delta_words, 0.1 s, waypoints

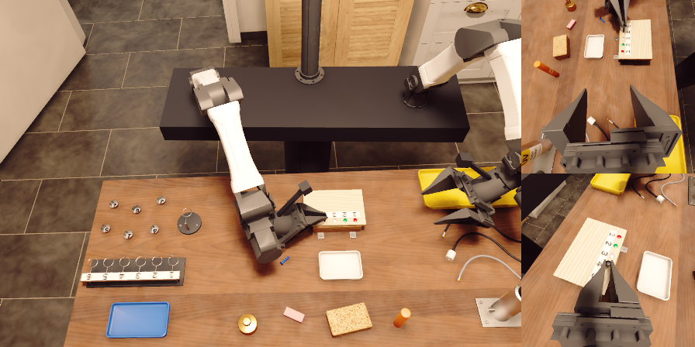R 82 942 487, 75 63 22, 27 2 -96, 9. L 318 864 462, -70 71 -13, -13 5 99, 75. Camera 1008, -6 83 55, 100 7 0

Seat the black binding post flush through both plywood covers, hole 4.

R down 2 tipaway 0 close 9 L tipaway 0 close 1
